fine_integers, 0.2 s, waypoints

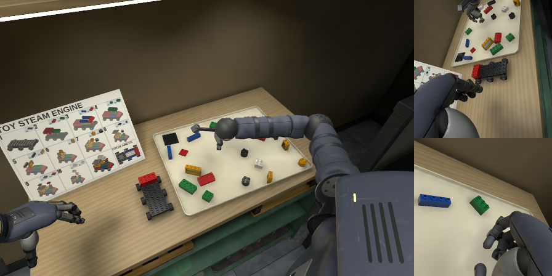R 489 -468 80, 3 -6 -100, 42 -91 7, 12, tips 18 28 106, 18 66 108, 6 43 74, -10 40 66, -21 39 59. L 614 131 254, 0 0 -100, 8 100 0, 96, tips 15 12 123, 21 -106 124, 4 -106 125, -13 -107 122, -28 -104 102. Base. Camera 216 192 818, 32 -63 -71, -89 -46 2
48947,-46779,8026,30070,6571,281,1185,1761,2785,10596,1770,6613,10757,625,4328,7418,-967,4017,6628,-2141,3894,5917,61399,13084,25432,-1277,-31375,54,9600,1508,1200,12308,2107,-10565,12424,400,-10619,12530,-1251,-10690,12154,-2812,-10438,10222,0,0,0

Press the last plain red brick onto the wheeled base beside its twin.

45531,-52244,7945,30397,4711,146,1211,1756,2841,10559,1768,6617,10761,625,4334,7435,-967,4017,6634,-2134,3899,5900,61358,13208,25396,-1276,-31353,27,9600,1508,1200,12308,2107,-10565,12424,400,-10619,12530,-1251,-10690,12154,-2812,-10438,10221,4,1,6
